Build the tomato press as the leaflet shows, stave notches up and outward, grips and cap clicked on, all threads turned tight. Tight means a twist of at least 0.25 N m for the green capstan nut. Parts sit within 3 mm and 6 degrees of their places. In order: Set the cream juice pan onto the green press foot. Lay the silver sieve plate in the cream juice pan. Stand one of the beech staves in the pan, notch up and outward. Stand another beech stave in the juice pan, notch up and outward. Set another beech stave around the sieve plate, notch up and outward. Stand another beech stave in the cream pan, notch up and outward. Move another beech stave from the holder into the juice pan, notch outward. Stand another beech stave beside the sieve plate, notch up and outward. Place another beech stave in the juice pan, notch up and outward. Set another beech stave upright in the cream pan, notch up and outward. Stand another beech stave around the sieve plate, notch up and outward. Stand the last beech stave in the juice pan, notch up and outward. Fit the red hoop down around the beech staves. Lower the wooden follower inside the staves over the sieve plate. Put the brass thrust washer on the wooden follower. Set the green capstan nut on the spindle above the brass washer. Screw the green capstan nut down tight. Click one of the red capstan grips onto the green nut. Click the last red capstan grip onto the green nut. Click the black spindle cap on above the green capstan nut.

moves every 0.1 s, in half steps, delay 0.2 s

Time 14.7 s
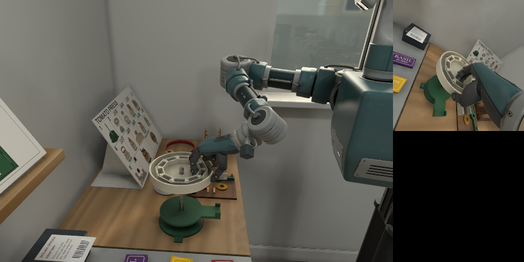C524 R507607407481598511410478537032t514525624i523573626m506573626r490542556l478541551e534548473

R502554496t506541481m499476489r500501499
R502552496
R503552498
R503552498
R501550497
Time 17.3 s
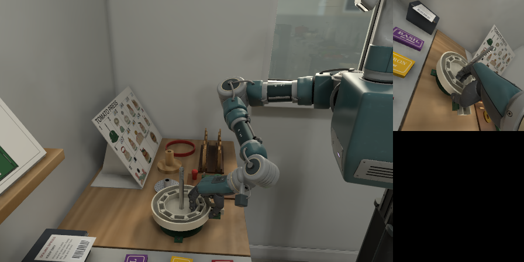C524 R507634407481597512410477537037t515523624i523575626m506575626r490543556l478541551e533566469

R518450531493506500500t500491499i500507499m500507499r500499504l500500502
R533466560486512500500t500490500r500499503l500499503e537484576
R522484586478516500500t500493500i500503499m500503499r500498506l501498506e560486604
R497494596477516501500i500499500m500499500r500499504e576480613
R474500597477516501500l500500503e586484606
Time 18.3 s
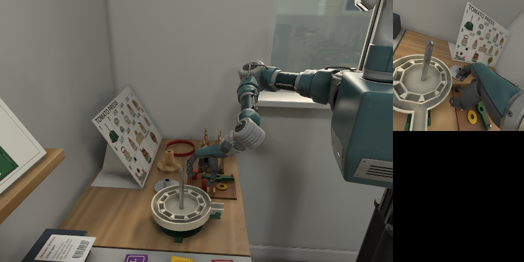C524 R502625439478597489420488559052t515513624i523580625m506580625r490541564l479540559e562558506

R428532558478514507500
R424542544480514509500e506524501
R431542530482512510500e492526491
R443534519486510507500e488522489
R470520508
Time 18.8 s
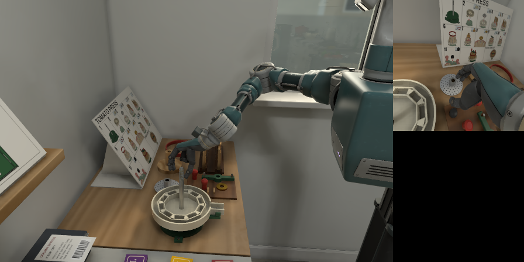C524 R483632455470592473429497570052t515513624i523580625m506580626r490541565l479540559e567562509

R490506500497502502500
hold
hold
R501516497t500503500i500497500m500497500
R498532497t500509500i500492500m500491500
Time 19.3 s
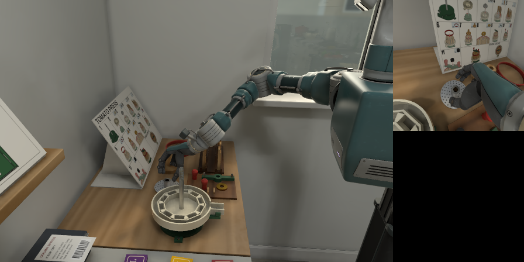C524 R477635457467589469431499573052t515513624i523580625m506580626r490541565l479540559e566564508

R501538497t500512500i500488500m500488500
R501528497t500511500i500488500m500487500
R503516498t500509500i500489500m500489500
Rt500508500i500495500m500494500
Rt500502500i500496500m500501499
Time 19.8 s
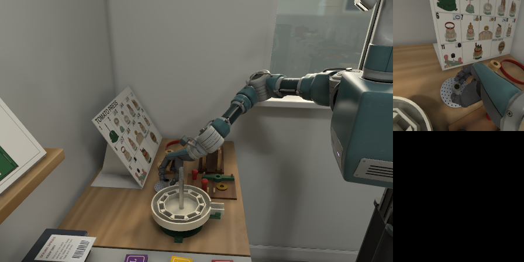C524 R477643457467589469431499572026t515525624i523567625m506566626r490541565l479540559e566569507

R501500497t501503499i500497499m500496498
Rt501509497i499494498m500492497r500500498l500500498
Rt501513496i499493497r500500497
Rt501510497i499496498m500495498l501500497
R502494496t501512497i499495499m500494498r500500497
R502470496505500497500i499494499m500493498l501501498e493478500
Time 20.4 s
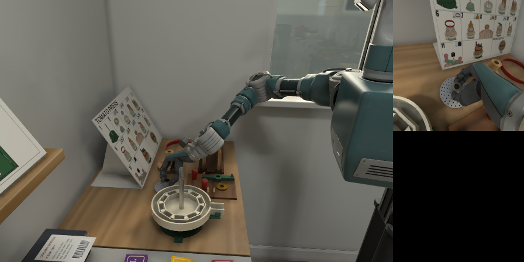C524 R477643457467589469431499573020t515528624i524562625m506563625r490541563l478540557e566569507

R500440493509498492500r500500497l500500498e489456502
R503414479507488493500t501513497i499493498l500500498e494444506
R509406467504476495500t501515496i499493498m499492497r499500497l500500498e504444509
R513400462502470499500t501516496i499492498l500501498e515444514
R514400459500468500500r500501498l500501498e513444513
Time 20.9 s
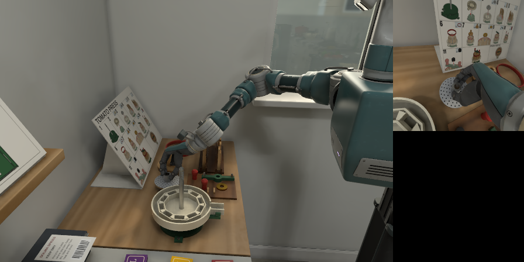C524 R478628453473592471425499567019t515528624i524562625m506563625r490541559l479540554e565559508

R513400458500468500500
R513402458502468499500i499492497r500501499l500501499
R514402457500468500500e511446502
R515404454500468500500
R519414442500466500500t502516495m500492497r500501499
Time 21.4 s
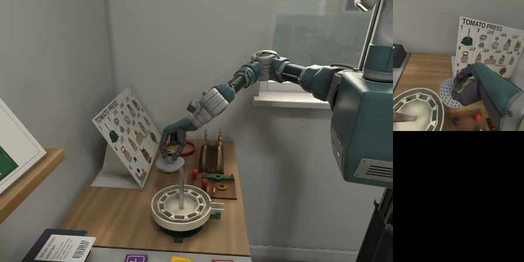C524 R481605444481592466411499545019t515528624i524562625m506562625r490542557l478541551e568545510

R523430427500464500500
R527462412500462500500
R531492407500464500500e472486480
R528508413500472500500
R522510429500478500500
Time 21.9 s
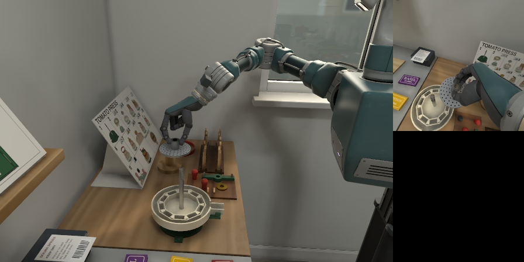C524 R487589426493592462401499515019t515528624i524562625m506562626r490542556l478542551e564537506

R515508458
hold
R503500498
hold
R501500497
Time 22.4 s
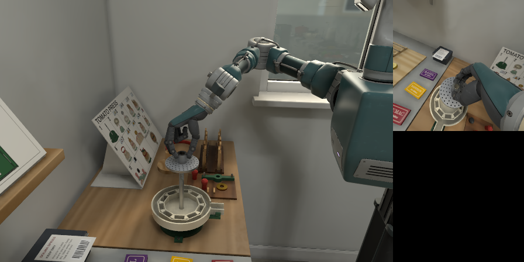C524 R491591415498592462400499503019t515528624i524562625m506562626r490542556l478542551e560537503

R499508498498500501500
R498518501499500503500
R499524503
R503526501
R503538498
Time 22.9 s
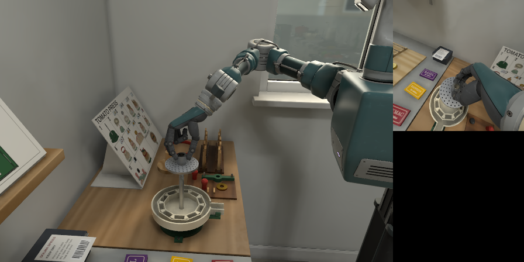C524 R491593415497592461400498503019t515528624i524562625m506562626r490542556l478542551e560539504

R502548496
R501556497e494532499
R501558497e494532499
R503560498e494538499
R503560498e494538499
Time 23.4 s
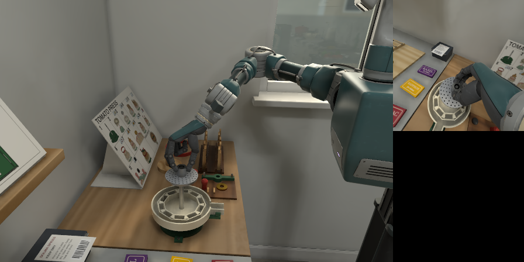C524 R491607415497592461400498503019t515528624i524562625m506562626r490542556l478542551e559547503

R503562498
R502562499
R502558496
R502558496e499540496
R503546498e499530496
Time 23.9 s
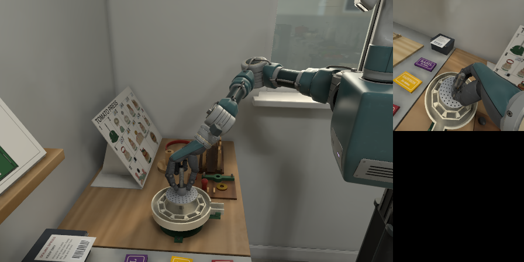C524 R491621415497592461400498503019t515528624i524562625m506562626r490542556l478542551e557558503

R503532498e499522496
R503516498e498508497
hold
hold
hold
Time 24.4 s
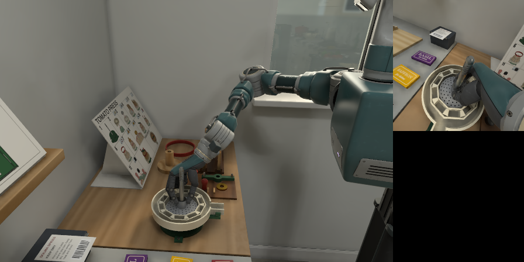C524 R491630415497592461400497503019t515529624i524563625m506563626r490542556l478542551e557562502

R501500497t501508498i499496499m500496498
Rt500499500i500499500m500499500
R502498499i500501500m500501500
R502496499t500499500i500502500m500502500
Rt500499500i500502500m500502500
R502492499t500498500i500503500m500503500
R502474511t500492500i500509500m500509500r500500503l501498502
R502454528t500494500r500499504l500499503
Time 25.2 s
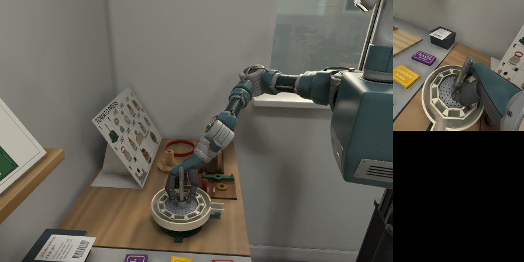C524 R491630415497592461400498503024t515526624i524565626m506565626r490542556l478542551e557561502

R503444551r500497504l500498506
R511448570503502501500r500499505
R525460587507502500500i499500500l500500503
R538474595512502499500r500500504l501500502e581456544
R543482599512502499500
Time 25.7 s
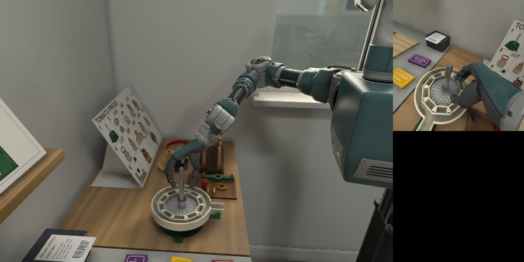C524 R492619428496593463400497504039t515520624i524574626m506574626r490540562l478539557e569552511

R543482599513502498500
R543484599513502498500r500500501l500500501
R543482599513502498500m500500499
R543482599513502498500
R543482599512502497500e593496512
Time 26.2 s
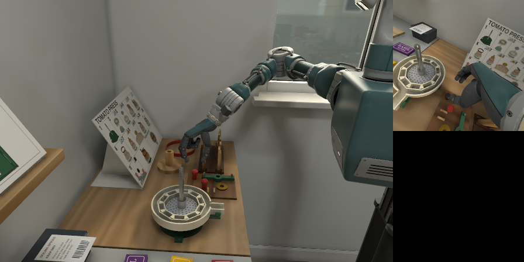C524 R503614455496596473400497505039t515520624i523574626m506574626r490540565l479539559e593546520

R543484599512502497500e592502508
R541484600513502498500e589512503
R542488602513502498500e585518498
R544492601513502498500
R543504599513502498500
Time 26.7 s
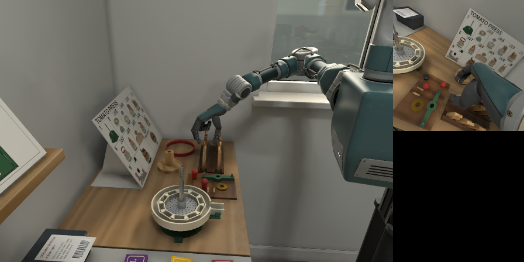C524 R514610482497599484400498507039t515520624i523574626m506574625r490540566l479539559e616548521

R543516599513502498500
R540530596513502498500
R540538591513502498500
R536540579512502497500
R530532562511502498500
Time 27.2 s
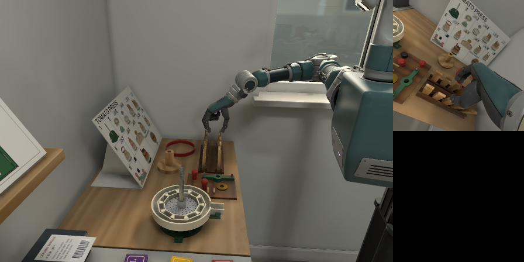C524 R525614508498600495400498509039t515520624i523574626m506574625r490540566l479539559e632553519

R516518535
hold
hold
hold
hold
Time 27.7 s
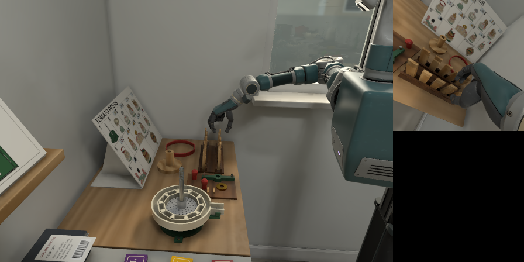C524 R530620520499600500400499510039t515520624i523574626m506574625r490540566l479539559e635554518

hold
R499498498
hold
hold
hold
R502520496502498499500t500502500i500497500m500498500
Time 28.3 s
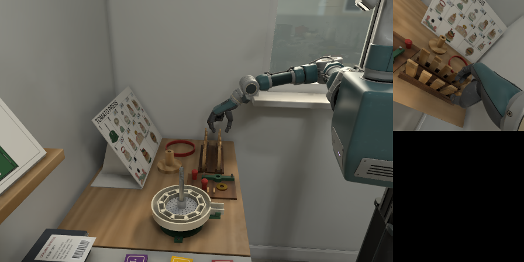C524 R530620520499600500400499510039t515520624i523574626m506574625r490540566l479539559e635554518

R501538494t500504500i500495500m500496500
R501544494500498500500i500495500m500496500
R501536497t500504500i500495500m500496500
R503520498t500503500i500495500m500496500
R502506496t500503501i500495500m500496501
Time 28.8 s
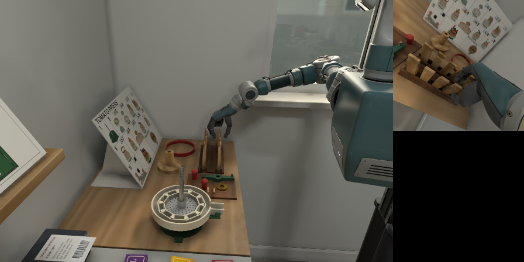C524 R529628520500600500400500509030t515524624i523568626m506569625r490540566l479539559e632554519

Rt500503501i500494500m500496501
Rt500504500i500494500m500495500
Rt500506500i500494500m500494500
Rt500506500i500494500m500494500
Rt500505500i500494500m500494500
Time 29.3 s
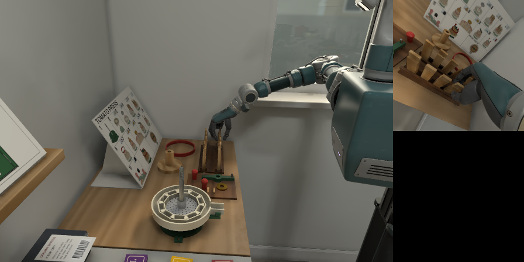C524 R530629520499600500400499508016t515529625i523559626m506562626r490540566l479539559e632554519

R501494497t500506500m500494500
R501466497500498500500t500501499i500499499m500494499
R501434497500494500500t500505499i499496499m500498499
R501404497500482500500t501511497i499493498m500497498r500500499l500500499
R501390497500470500500t501517495i498491497m499495497r500500497l501500497
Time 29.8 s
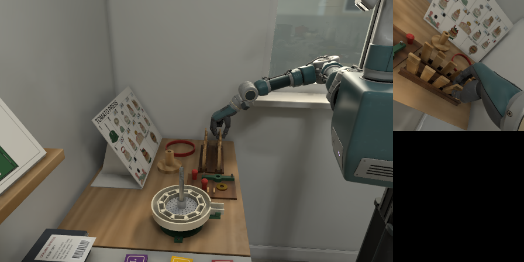C524 R529622520499600500400499507009t515531625i524556626m506556626r490540566l479539560e634554518

R497384492500460500500t501518494i498491496m499493496
R493388483500456500500r500500497l501500497
R481406455500452500500r500500497
R470430424500450500500t502516495i498491497l500500498
R460462401499452498500r500500497l500500498
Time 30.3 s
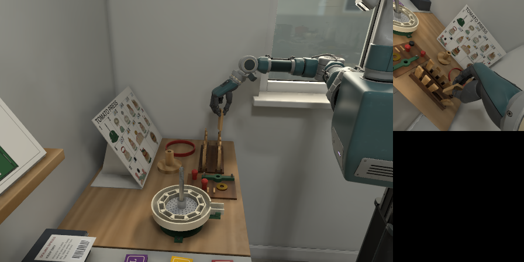C524 R528595516499600500404499473007t515534625i524555626m506556625r491540562l479539556e632552519

R459484393499458498500
R459498390500460500500r499501497l500501498e431470505
R459500390500460500500
R458498391500460500500
R458500388500462500500t503516495r500501499l500501498
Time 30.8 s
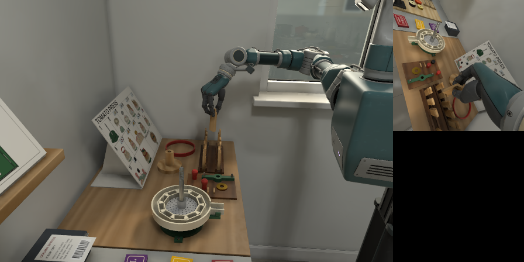C524 R517590489499600501422500438007t515533625i524555626m506556625r490541558l479540553e614545521

R457500389498462501500e411474490
R458500391498460501500
R458506391500460500500r500501499
R461516391500460500500
R461530396498460501500e398502463
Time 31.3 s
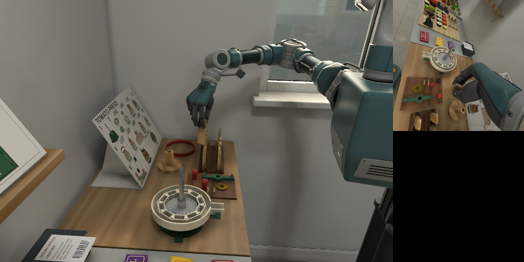C524 R504591458500600501452500412007t515533625i524555626m506556625r490542556l478541551e589539518

R462542400498460501500e398508456
R464554404498460501500
R467562411498462501500
R475566430498468501500
R483560449499478503500
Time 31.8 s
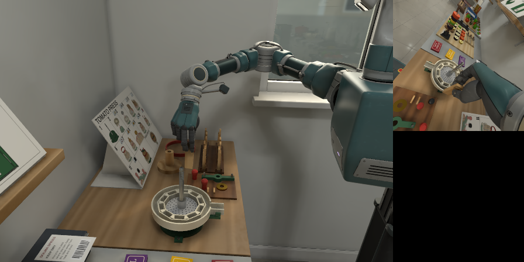C524 R495603436500600500482500402007t515533625i524555626m506556625r490542556l478541551e562543506

R494538473501490502500
hold
hold
hold
hold
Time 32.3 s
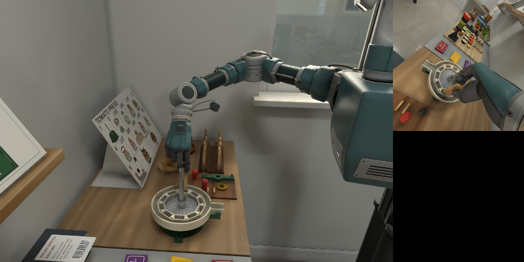C524 R493611430499600500492500400007t515533625i524555626m506556625r490542556l478541551e556548501

hold
R498502494501506497500e499494498
R499506491501512494500e494494494
R500510493501510497500e495500496
R502512496
R503516498
